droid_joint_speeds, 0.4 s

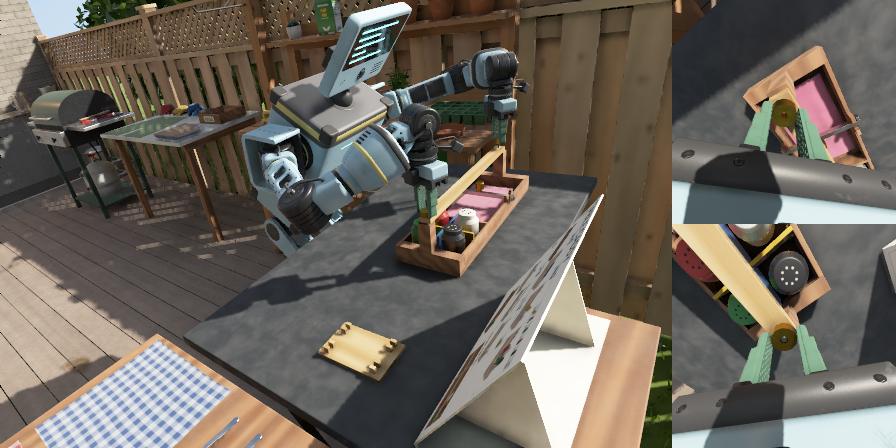R joints 118 38 -60 95 87 -116 -13, 544 -233 962, 1 -1 -100, 92 -39 1, 30. L joints 137 43 -86 93 101 -103 98, 541 239 977, -1 0 -100, 71 -70 -1, 28. Torso joints 312. Base. Camera 990 -1010 1425, -61 64 -47, 77 62 -17

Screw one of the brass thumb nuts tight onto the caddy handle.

[0.01, 0.00, -0.02, 0.02, 0.00, 0.00, 0.87, 0.77, 0.00, 0.00, 0.00, 0.00, 0.00, 0.00, 0.00, 0.80, 0.000, 0.000, 0.000, 0.000]
